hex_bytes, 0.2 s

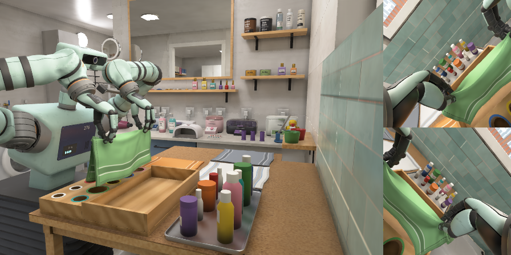R -213 114 640, 0 100 0, 93 0 -36, 0, tips 14 34 103, 18 48 106, 4 45 104. L -151 113 803, 1 100 1, -93 0 36, 1, tips 15 -34 103, 19 -48 106, 4 -46 105. Base. Camera 307, 0 14 99, 100 0 0

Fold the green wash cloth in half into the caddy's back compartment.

8017FD812800800800FE28008008008008008008008008007FF803811800800800FFF800800800800800800800800800800800800
